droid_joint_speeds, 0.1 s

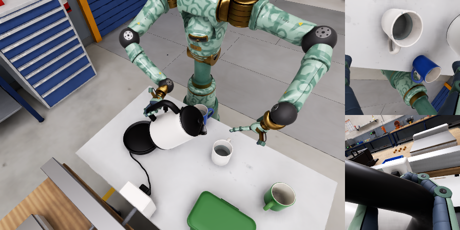R joints 73 13 -121 91 -31 -78 -129, 473 41 223, 97 25 0, 24 -93 -29, 0, tips 0 4 90, 0 7 94. L joints 94 84 -116 88 -62 58 -77, 340 382 201, 16 -39 -91, 34 -84 42, 83, tips 0 57 92, 0 -56 93. Torso joints 551. Camera 755 430 823, -45 -41 -79, -60 79 -7

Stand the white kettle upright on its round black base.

[-0.15, 0.39, 0.03, -0.03, -0.29, 0.10, 0.73, 1.00, 0.000, 0.000, 0.000, 0.000, 0.000, 0.000, 0.00, 0.00, 0.00, 0.00, 0.00, 0.00, 0.00, 0.01, 0.000, 0.000, 0.000, 0.000, 0.000, 0.000, -0.001]
